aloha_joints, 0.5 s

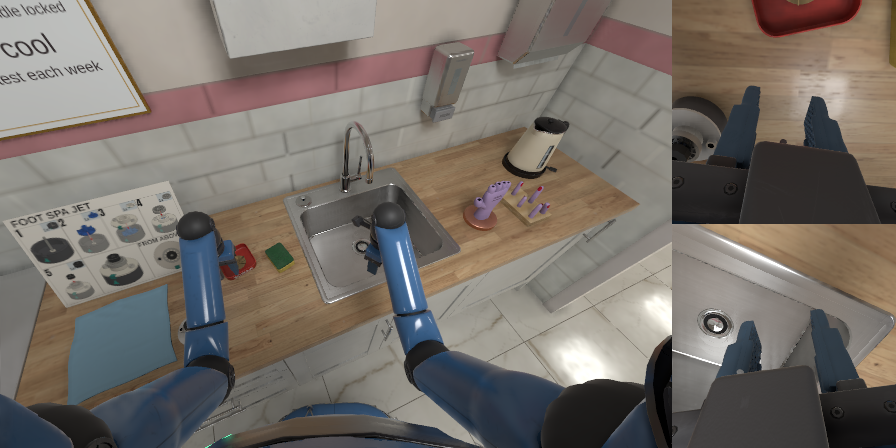R joints -10 16 99 0 -113 135, 520 -140 122, 3 0 -100, -82 58 -3, 44. L joints 12 14 101 0 -113 0, 510 303 123, 5 1 -100, 20 -98 0, 40. Torso joints 830. Base. Camera 106 -3 840, 62 -2 -78, -4 -100 0
[0.202, 0.249, 1.770, 0.002, -1.968, 0.005, 0.42, -0.171, 0.278, 1.727, -0.003, -1.971, 2.355, 0.47, 0.830, 0.000, 0.000, 0.000]

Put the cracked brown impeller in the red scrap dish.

done
